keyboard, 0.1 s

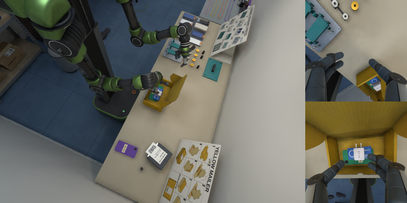R 111 906 455, 23 97 2, -41 12 -91, 54, tips 0 -36 145, 12 35 147, -12 35 147. L 268 885 661, 0 100 0, 34 0 -94, 60, tips 0 39 146, 12 -38 147, -12 -38 147. Base. Camera 1887, 7 93 36, 100 -8 0

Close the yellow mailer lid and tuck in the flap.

R> r6 L> r6
